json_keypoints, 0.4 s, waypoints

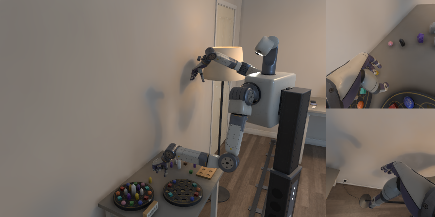R 605 -54 572, 0 0 -100, 100 0 0, 96, tips 15 -12 123, 21 106 124, 4 106 125, -13 107 122, -28 104 102. L 445 461 64, -1 0 -100, -99 -14 1, 32, tips 15 -14 124, 15 -79 125, 6 -44 74, -10 -40 66, -21 -39 59. Camera -528 1269 886, 72 -62 -30, -66 -75 -2
{"right": {"points": [605.1, -53.8, 692.2, 547.1, -53.9, 572.2, 663.1, -53.9, 572.2], "thumb": [15.0, -12.0, 123.1], "index": [21.1, 105.6, 124.2], "middle": [4.0, 106.3, 125.3], "ring": [-12.5, 106.7, 121.6], "little": [-28.1, 104.4, 102.2]}, "left": {"points": [445.7, 461.2, 183.8, 419.2, 457.5, 64.0, 470.8, 464.7, 63.6], "thumb": [15.0, -14.2, 123.8], "index": [15.3, -78.8, 125.4], "middle": [5.8, -43.8, 74.1], "ring": [-9.8, -40.3, 65.8], "little": [-21.3, -39.1, 59.3]}}

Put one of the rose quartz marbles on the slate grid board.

{"right": {"points": [605.4, -53.9, 692.1, 547.4, -53.8, 572.1, 663.4, -54.0, 572.1]}, "left": {"points": [581.1, 406.8, 172.5, 556.9, 396.3, 52.6, 604.8, 416.9, 52.5], "thumb": [15.0, -14.0, 123.8], "index": [15.4, -79.5, 125.3], "middle": [5.8, -43.7, 73.3], "ring": [-9.9, -40.2, 65.8], "little": [-21.1, -39.1, 59.3]}}
